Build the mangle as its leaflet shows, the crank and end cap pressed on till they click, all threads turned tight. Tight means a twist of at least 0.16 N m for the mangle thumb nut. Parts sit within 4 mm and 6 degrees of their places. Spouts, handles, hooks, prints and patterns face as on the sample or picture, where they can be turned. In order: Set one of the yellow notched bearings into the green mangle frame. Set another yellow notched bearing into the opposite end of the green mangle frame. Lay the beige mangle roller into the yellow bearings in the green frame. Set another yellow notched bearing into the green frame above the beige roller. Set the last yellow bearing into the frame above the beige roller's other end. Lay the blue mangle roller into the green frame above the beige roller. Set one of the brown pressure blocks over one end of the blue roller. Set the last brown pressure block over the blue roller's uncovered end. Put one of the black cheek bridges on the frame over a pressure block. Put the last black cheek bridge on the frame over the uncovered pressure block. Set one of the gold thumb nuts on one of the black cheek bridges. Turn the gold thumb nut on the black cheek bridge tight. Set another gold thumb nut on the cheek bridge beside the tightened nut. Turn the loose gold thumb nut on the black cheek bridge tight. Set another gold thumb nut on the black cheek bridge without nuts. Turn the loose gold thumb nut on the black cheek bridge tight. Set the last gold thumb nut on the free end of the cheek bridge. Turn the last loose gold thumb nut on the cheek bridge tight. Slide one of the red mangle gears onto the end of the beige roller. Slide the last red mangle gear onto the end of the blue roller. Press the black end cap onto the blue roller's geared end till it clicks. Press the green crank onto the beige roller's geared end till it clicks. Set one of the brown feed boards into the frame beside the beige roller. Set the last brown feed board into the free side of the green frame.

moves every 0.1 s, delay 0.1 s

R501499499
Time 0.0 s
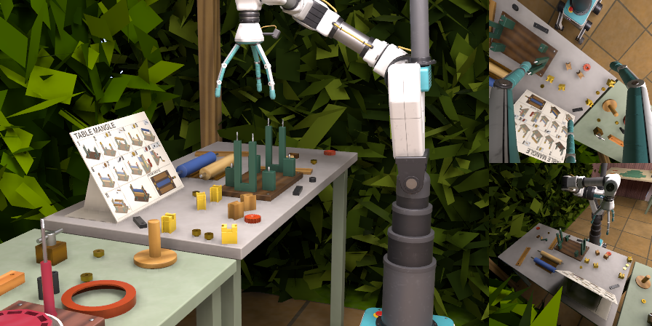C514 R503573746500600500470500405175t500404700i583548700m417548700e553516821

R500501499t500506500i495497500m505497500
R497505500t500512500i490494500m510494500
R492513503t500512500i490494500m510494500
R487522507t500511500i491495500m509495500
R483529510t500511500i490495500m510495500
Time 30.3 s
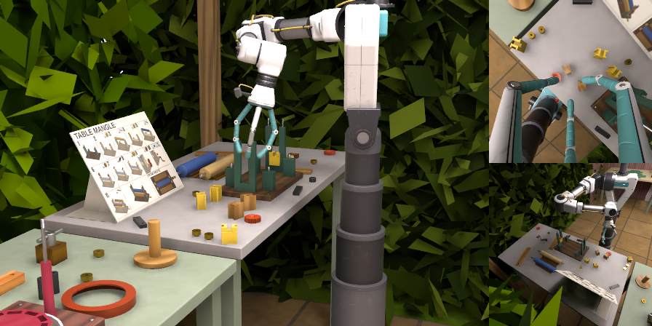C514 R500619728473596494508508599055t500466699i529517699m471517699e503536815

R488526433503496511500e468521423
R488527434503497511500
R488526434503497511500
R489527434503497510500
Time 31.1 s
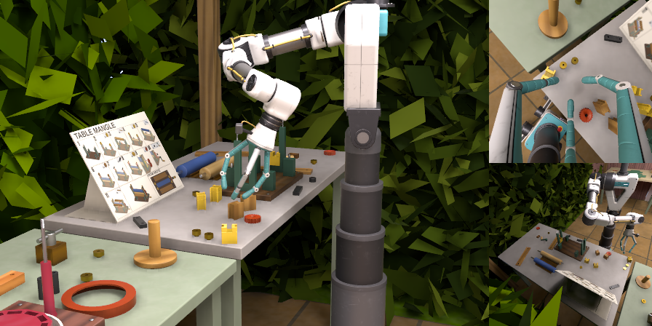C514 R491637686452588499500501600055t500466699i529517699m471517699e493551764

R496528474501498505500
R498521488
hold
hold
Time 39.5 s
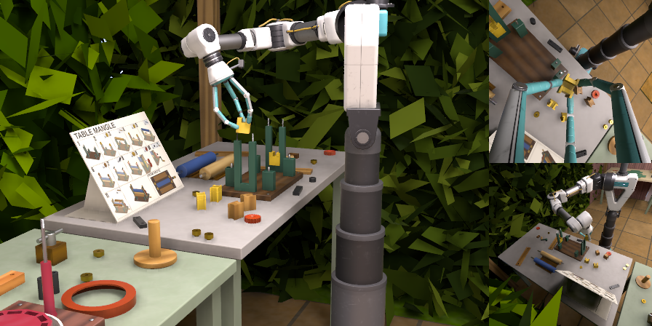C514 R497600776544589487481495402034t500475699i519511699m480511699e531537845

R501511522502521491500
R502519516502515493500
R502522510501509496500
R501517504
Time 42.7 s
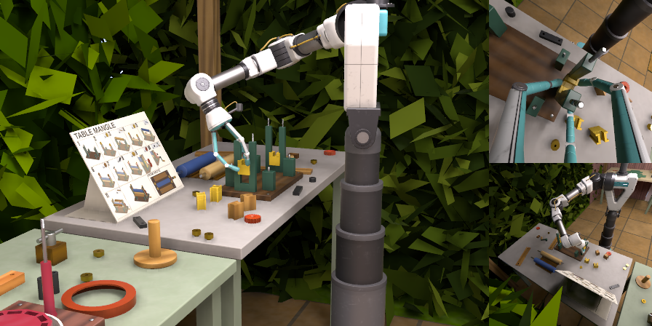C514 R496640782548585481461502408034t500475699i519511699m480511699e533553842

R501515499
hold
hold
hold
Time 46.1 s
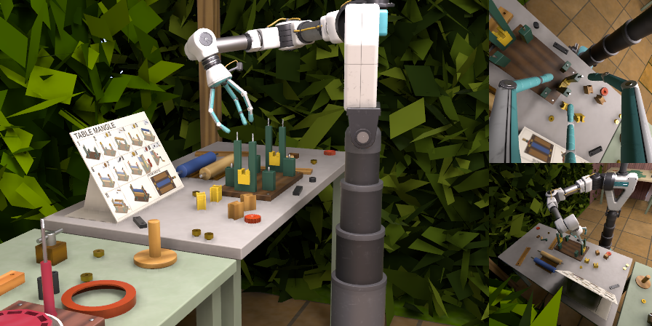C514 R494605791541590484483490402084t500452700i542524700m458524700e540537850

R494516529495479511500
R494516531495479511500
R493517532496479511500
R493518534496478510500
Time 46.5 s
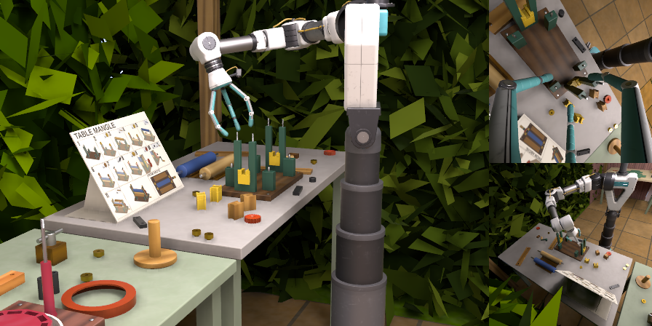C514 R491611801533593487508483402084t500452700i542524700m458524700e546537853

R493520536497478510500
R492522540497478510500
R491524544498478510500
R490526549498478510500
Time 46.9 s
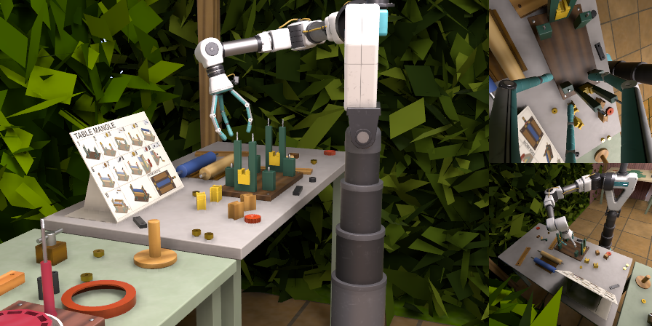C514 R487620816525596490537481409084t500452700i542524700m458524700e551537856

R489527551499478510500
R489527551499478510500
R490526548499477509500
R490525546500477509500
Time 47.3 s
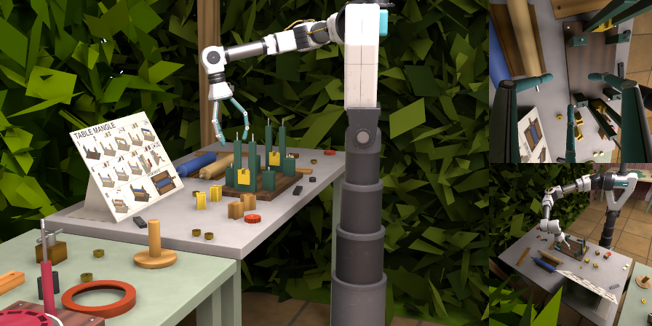C514 R483628831518598493557484420084t500452700i542524700m458524700e556539857

R491524543501477509500
R491523542501477509500
R492521540502477509500
R492520538502477509500
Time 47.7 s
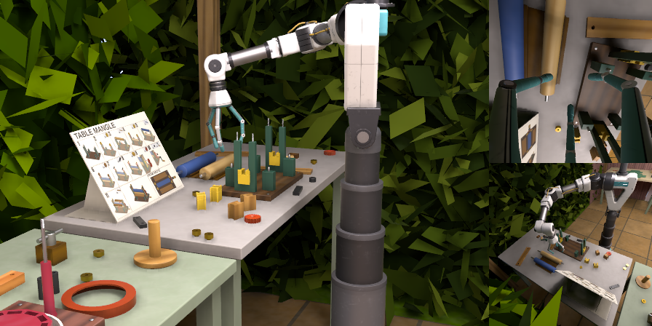C514 R479636846510599496577490438084t500452700i542524700m458524700e558540858

R493520536502479508500
R494520529502482507500
R496518521502487505500
R498513511
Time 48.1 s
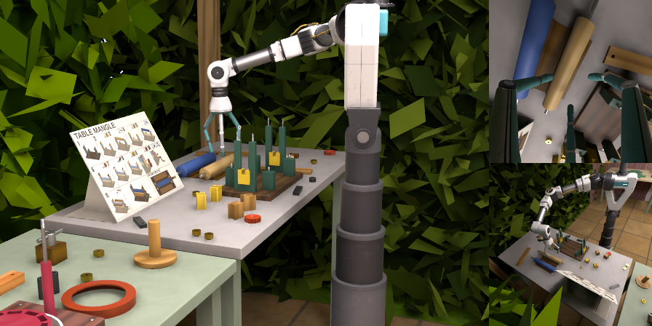C514 R476644857502600499590498457084t500452700i542524700m458524700e560542858

R500507504
R500502500
hold
hold
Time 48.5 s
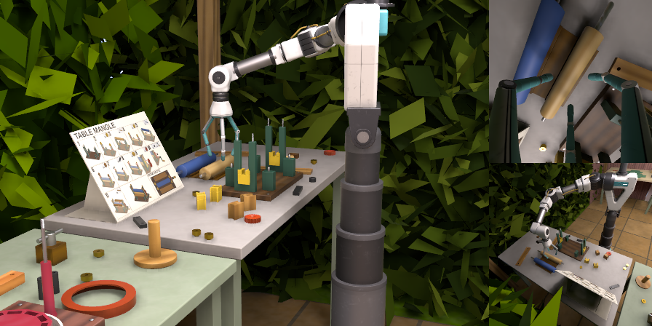C514 R475647860500600500592500461084t500452700i542524700m458524700e559543857

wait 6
R501498498
Re498498500
hold
hold
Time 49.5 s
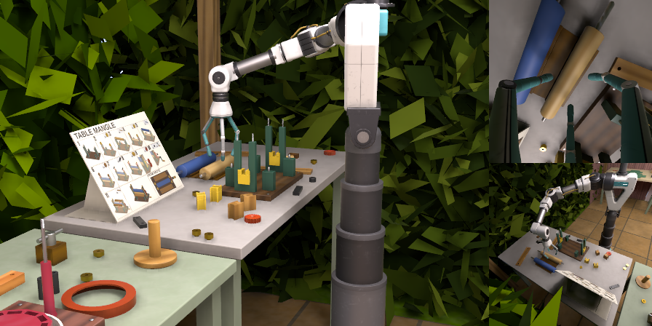C514 R475646860500600500592500461084t500452700i542524700m458524700e559542858

hold
hold
R501504499
R501511500
R501521500
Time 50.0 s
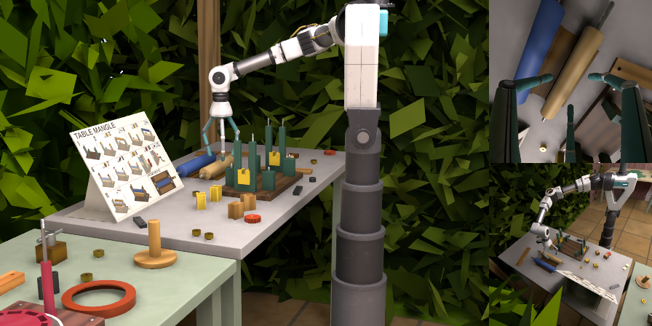C514 R475648860500600500592500461084t500452700i542524700m458524700e559542857

R501526500
R501526499
R501521499
R501513499
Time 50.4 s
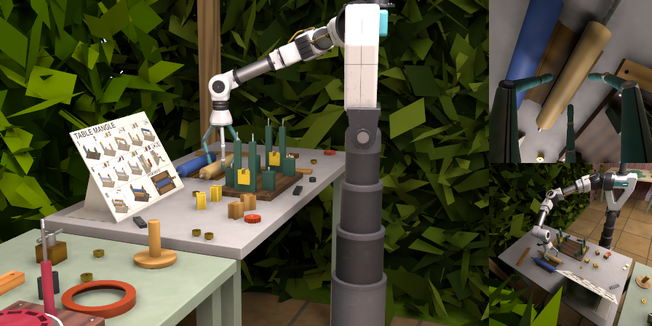C514 R475657860500600500592500461084t500452700i542524700m458524700e557546856

hold
hold
R501499498t500503500i498499500m502499500
Rt500508500i493496500m507496500
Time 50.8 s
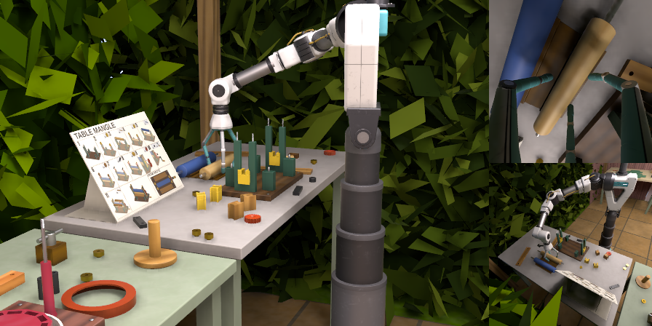C514 R475658860500600500592500461083t500452700i542524700m458524700e556547856

Rt500512500i489494500m510494500
Rt500512500i489494500m511494500
Rt500505500i495497500m505497500
Rt500504499i495497499m505497499
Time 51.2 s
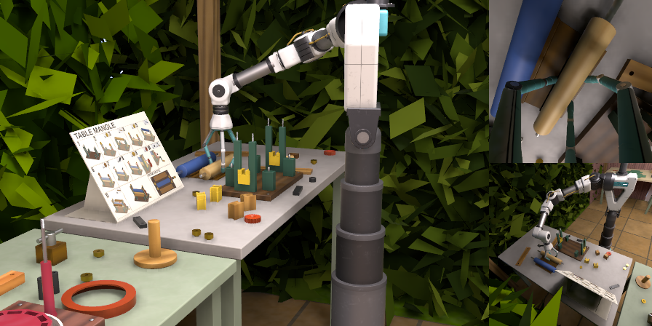C514 R475658860500600500592500461061t500463700i532519700m468519700e556547856

Rt500508498i490494497m510494497
hold
Rt500510498i490493498m510493498
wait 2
R501491499
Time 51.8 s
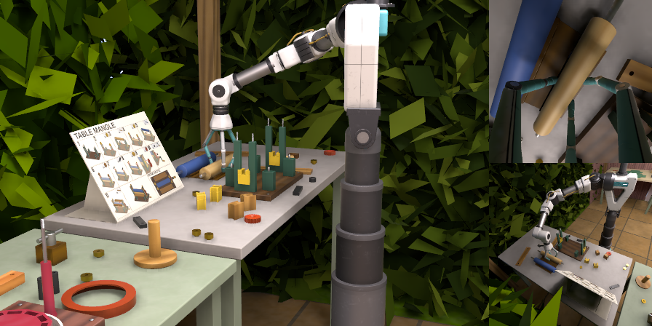C514 R475659860500600500592500461054t500464699i527518699m473518699e556547856

R502483498
R507469491
R515457482
R524446472
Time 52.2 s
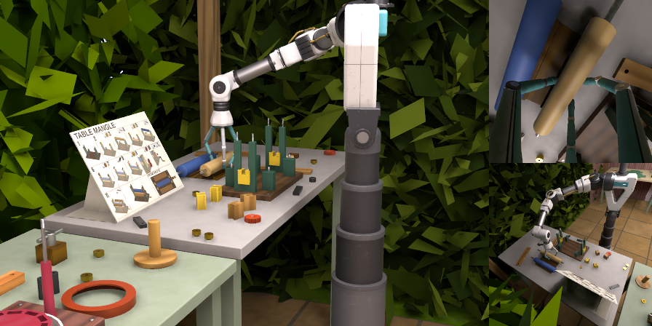C514 R477652858500600500592500461054t500464699i527518699m473518699e560544857

R530442466
R532440463
R532440462
R530439462
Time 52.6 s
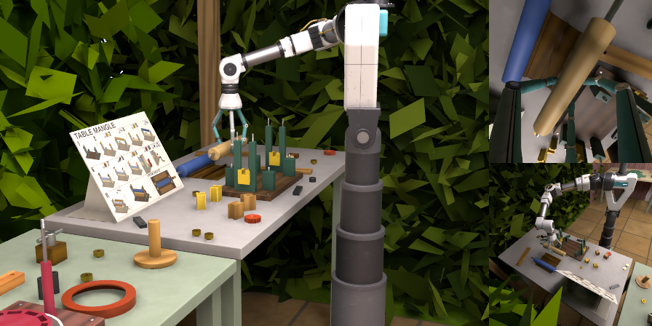C514 R486633847499600501592501461054t500464699i527518699m473518699e572535861

R530438463
R529438463
R529440462
R532446458
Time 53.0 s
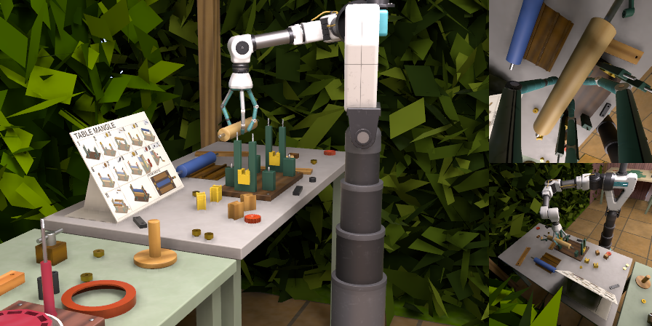C514 R496614836499600501592501461054t500464699i527518699m473518699e580529863

R536454453
R539467451
R539481452
R531503461
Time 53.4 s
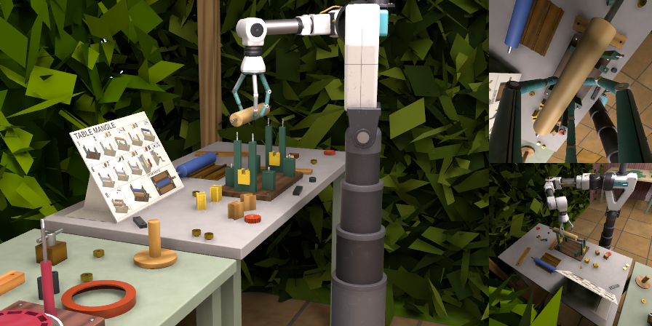C514 R508602821499600501592501461054t500464699i527518699m473518699e586527863

R522524472
R511543485
R506554493
R502559497
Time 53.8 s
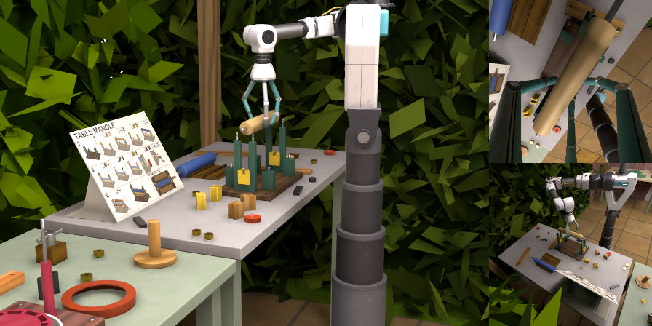C514 R513613814500600500592500461054t500464699i527518699m473518699e586528863

R502559499
R501550498e492507500
R501537499e494506499
R501521499e496502499
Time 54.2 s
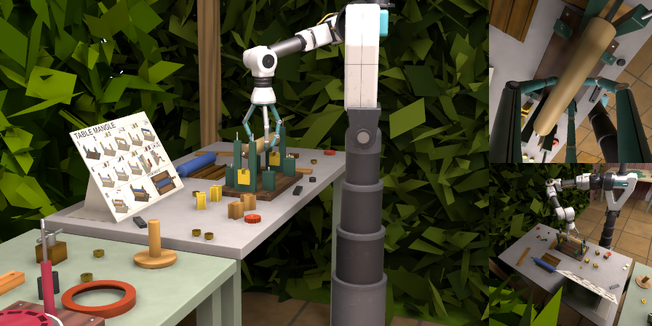C514 R514631814500600500592500461054t500464699i527518699m473518699e582532863

R501510499
hold
hold
hold
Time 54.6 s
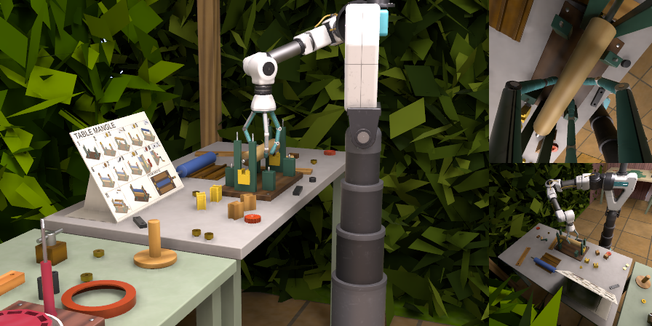C514 R513635814500600500592500461054t500464699i527518699m473518699e581532863

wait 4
R501500498
R501502498
R501505498
R501506498
R501511498
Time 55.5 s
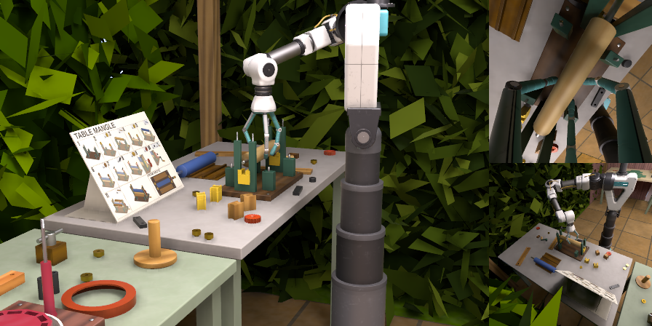C514 R513636814500600500592500461054t500464699i527518699m473518699e581533863

R501514498
R501516498
R500514499
R500511499
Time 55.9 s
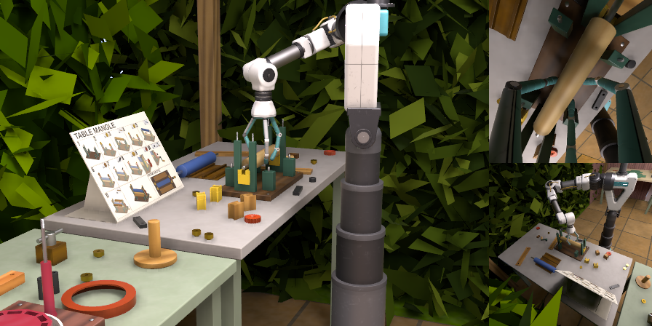C514 R514641814500600500592500461054t500464699i527518699m473518699e579535862

R501508499
hold
hold
hold
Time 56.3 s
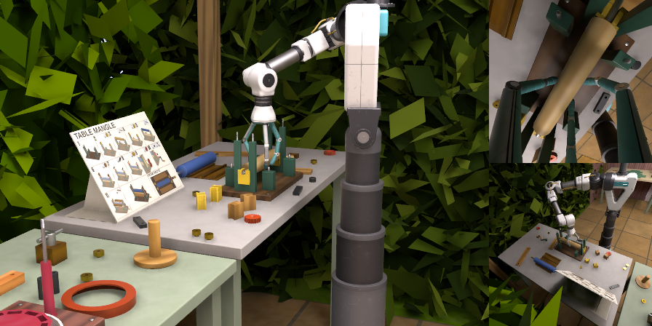C514 R513644814500600500592500461054t500464699i527518699m473518699e579536862

R501500499
Rt500506499i497496499m503496499
Rt500498500i505500500m495500500
Rt500492500i511504500m489504500
Rt500491500i512504500m488504500
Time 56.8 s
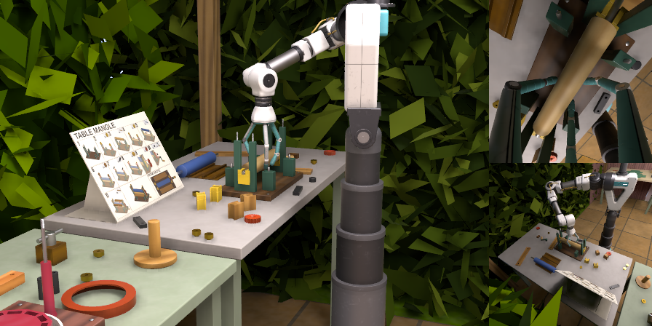C514 R514644814500600500592500461061t500462699i531519699m469519699e579536862

hold
Rt500498500m497501500
R501499498i500501500
hold
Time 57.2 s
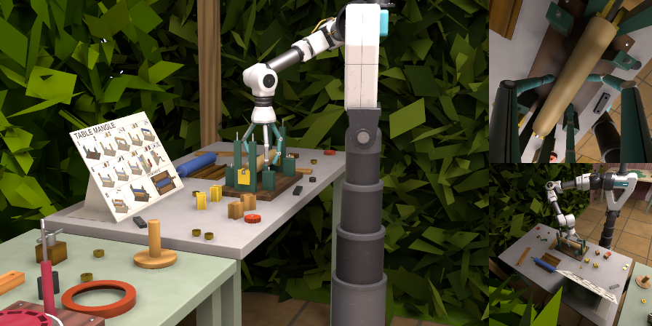C514 R514645814500600500592500461076t500455699i538522699m461522699e579536862

hold
hold
hold
hold
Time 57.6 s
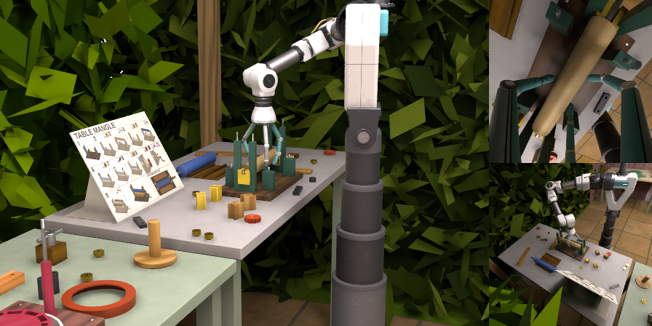C514 R514645814500600500592500461076t500455699i538523699m461522699e579536862

hold
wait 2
R500493499
R500485499
R500470499
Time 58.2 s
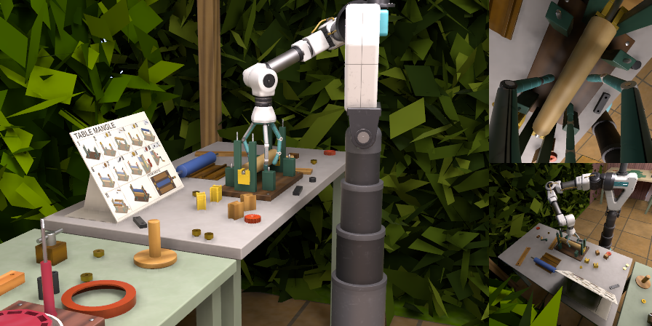C514 R513643814500600500592500461076t500455699i538523699m461522699e579535862

R501457498
R500446497501499500500
R499441494t500503500i498498500m502499500
R496439491502498500500t500508500i493495500m507496500
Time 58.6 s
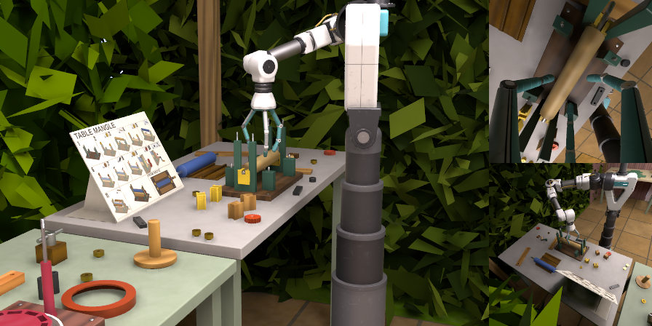C514 R513625813500600501592501461074t500457699i537522699m462521699e583531863

R492440485503497500500t500502500i498498500m503499500
R485444474505495500500t500506499i492495499m509495499
R479450463507493500500t500503500i498499500m502499500e450501495
R473462451510490500500t500504501i496498501m504498501e427504489
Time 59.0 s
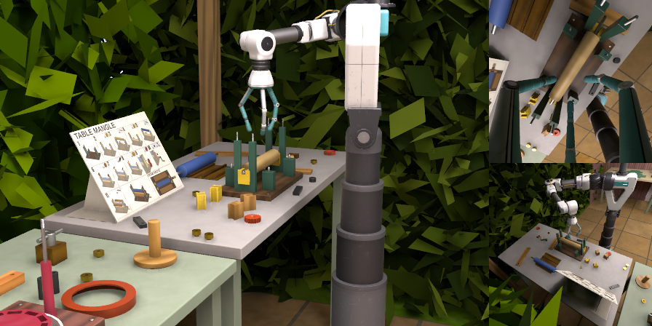C514 R508608805499600506594503467059t500464699i531518699m469518699e575530862

R469473443512488500500t500501500i498499500m502499500e410505479
R470487436514486500500t500506499i491495499m509495499
R471498434516485500500t500503500i498499500m502499500
R475514434516485499500t500500501i502501501m498501501e402503446
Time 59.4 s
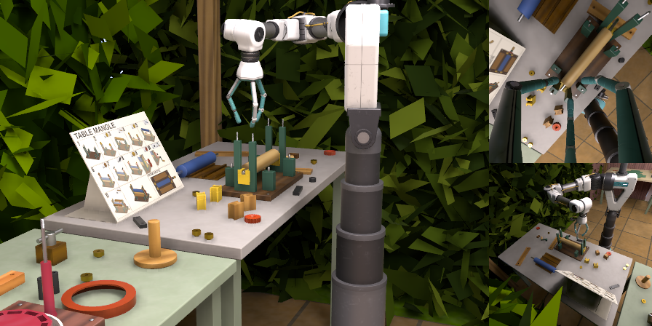C514 R499603789497598519598506481047t500468699i525514699m475515699e543533852

R476526438516485498500e409493439
R474537445514487498500e423492438
R470543453513488498500e435495437
R466546459511490498500e448505440
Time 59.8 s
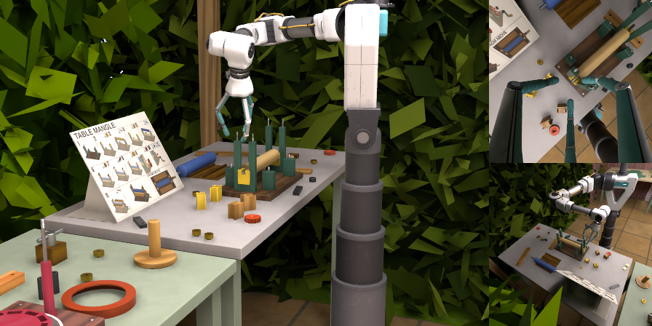C514 R490614771496594535600506497055t500466700i530517700m471517700e514532831

R464547463510491498500e457514440
R462548464509492499500e465521442
R461548466508492499500
R461547467508492498500
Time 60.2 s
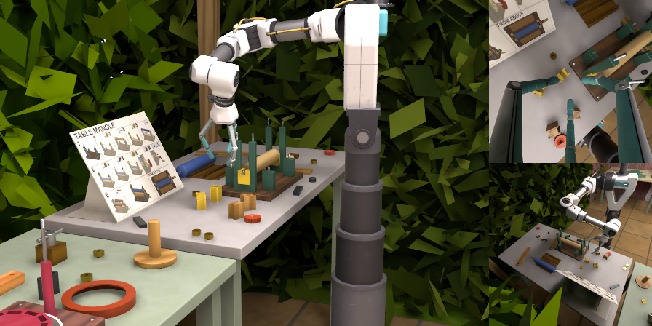C514 R476631759494588546600503508055t500466700i530517700m471517700e501537810

R462545470507493498500
R470539476506494499500
R479532483
R489520491
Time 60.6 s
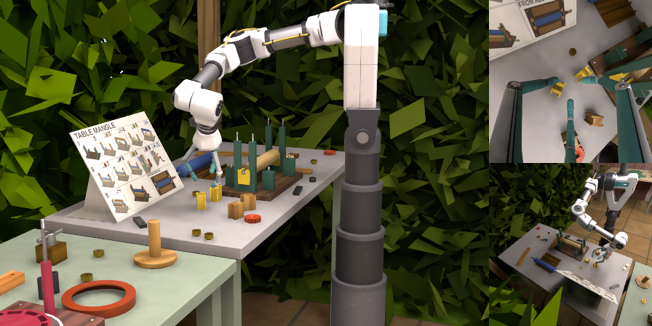C514 R467643752493585552599500514055t500466700i530517700m471517700e496545793

R496511496
R499503498500499500500
hold
hold
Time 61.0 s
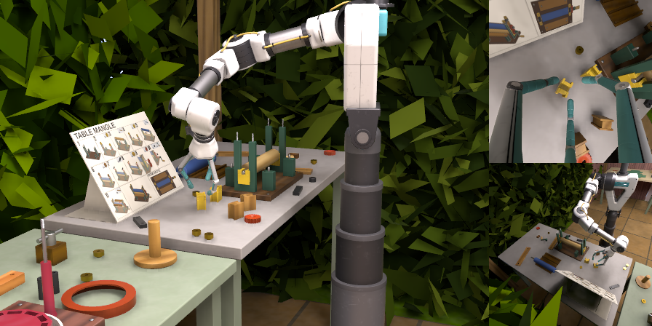C514 R465646751493585552599500515055t500466700i530517700m471517700e495547791

hold
R501499499
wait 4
R501500499
hold
hold
hold
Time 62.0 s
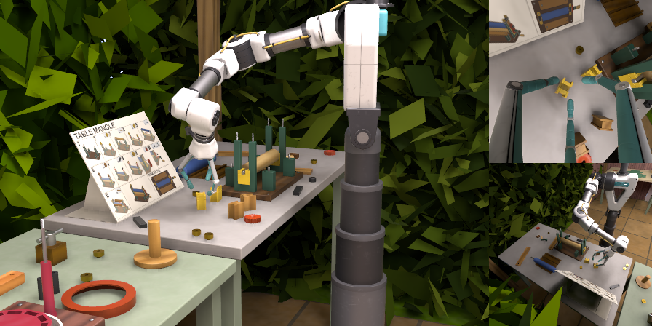C514 R465646751493585552599500515055t500466700i530517700m471517700e496547791

R501504499
R501510499
R501518499
R500523499
R500523499
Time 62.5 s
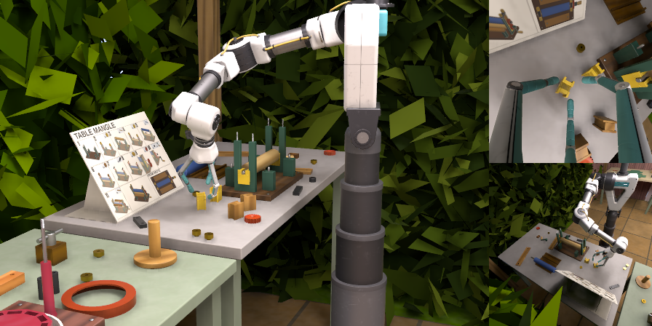C514 R465651751493585552599499515055t500466700i530517700m471517700e496550790

R501520499
R501512499
hold
hold
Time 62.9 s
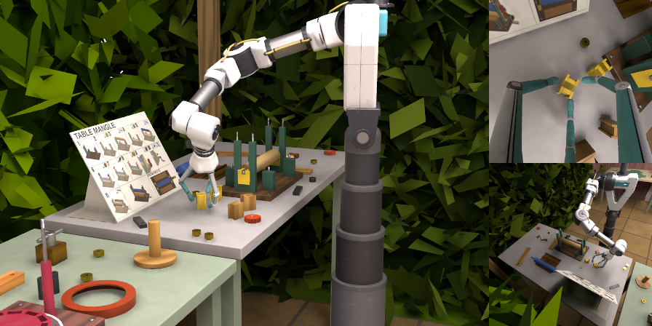C514 R465656751493585552599499515055t500466700i530517700m471517700e497553788

R501500499t500503500i497499500m503498500
Rt500509500i492496500m508496500
Rt500513500i489494500m511494500
Rt500513500i489494500m511494500
Rt500503499i496497499m504497499
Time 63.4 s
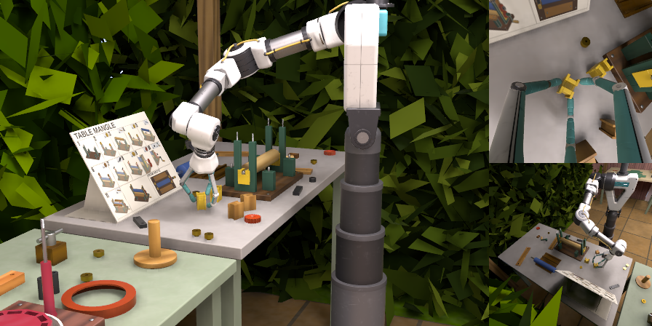C514 R465657751493585552599500515037t500475700i522513700m478513700e497553789

Rt500506497i492494496m508494496
Rt500509496i489492495m511492495
Ri490493496m510494496
Rt500511497i490493497m510494497
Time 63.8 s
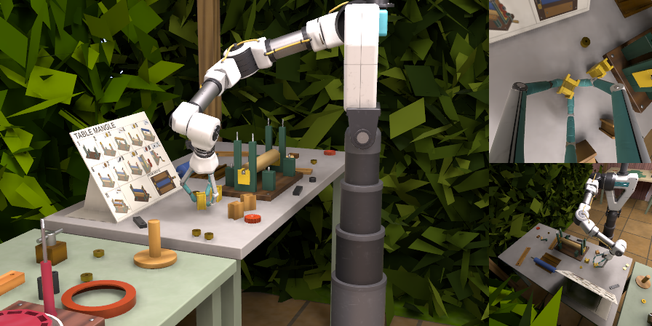C514 R465657751493585552599499515033t500476699i519512699m481512699e497553789

Rm509493497
hold
hold
R501493499500500501500
